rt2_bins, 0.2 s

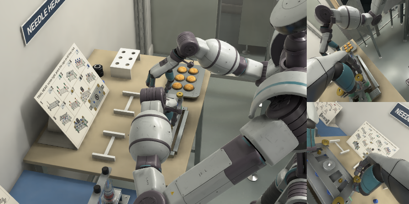R 576 -245 139, 1 -2 -100, 90 44 0, 24, tips 23 37 153, 35 82 155, 9 80 154. L 470 -35 138, 0 2 -100, -3 100 2, 24, tips 21 -35 154, 35 -80 155, 9 -78 155. Base. Camera 41 1201 1349, 28 -72 -64, -94 -35 -3

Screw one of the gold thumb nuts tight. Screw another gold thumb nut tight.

0 128 128 128 127 128 198 174 128 123 128 128 131 128 128 133 128 128 128 128 128 128 197 174 128 132 127 127 123 127 128 123 128 128 128 128
